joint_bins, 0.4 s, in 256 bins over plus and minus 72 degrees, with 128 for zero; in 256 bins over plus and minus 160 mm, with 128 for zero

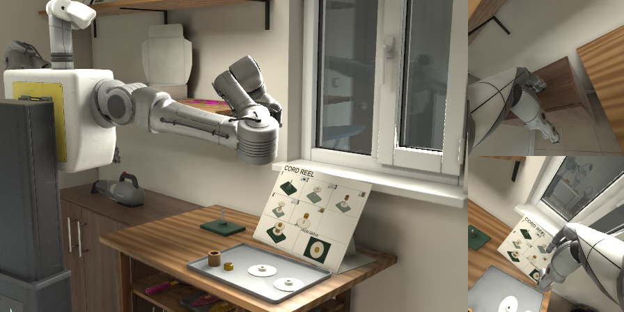R joints 4 77 14 142 63 -93 58, 473 -437 414, -1 0 -100, 98 -21 -1, 25, tips 15 21 122, 17 76 124, 7 47 81, -11 43 71. L joints 95 79 -113 133 -138 58 -81, 486 292 248, 0 1 -100, -99 -12 0, 104, tips 9 10 133, 25 -112 135, 6 -113 135, -11 -113 131. Torso joints 881. Base. Camera -1001 -1272 673, 82 53 -19, 54 -84 -1

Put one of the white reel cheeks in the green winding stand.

122 115 103 129 94 135 135 52 128 129 128 128 128 127 128 128 127 128 128 128 125 124 128 123 126 126 129 255 128 128 128 128 128 128 128 128 128 128 128 128 128 128 128 128
